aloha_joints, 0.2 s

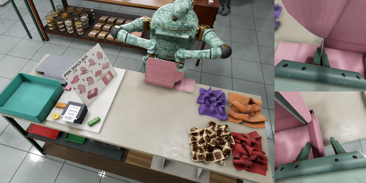R joints 127 35 -100 124 -136 99 63, 548 -117 831, 43 -1 -90, -5 -100 -1, 65. L joints 124 32 -103 120 -153 93 62, 610 93 835, 65 -3 -76, -8 -100 -3, 3. Torso joints 112. Base. Camera 1585 67 1927, -60 -16 -78, -25 97 0
[2.168, 0.550, -1.794, 2.086, -2.672, 1.623, 1.073, 0.02, 2.219, 0.613, -1.752, 2.159, -2.375, 1.723, 1.096, 0.59, 0.112, 0.000, 0.000, 0.000]

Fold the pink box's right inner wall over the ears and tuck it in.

[2.164, 0.531, -1.836, 2.095, -2.741, 1.638, 1.098, 0.00, 2.218, 0.612, -1.752, 2.155, -2.376, 1.721, 1.095, 0.23, 0.111, 0.000, 0.000, 0.000]
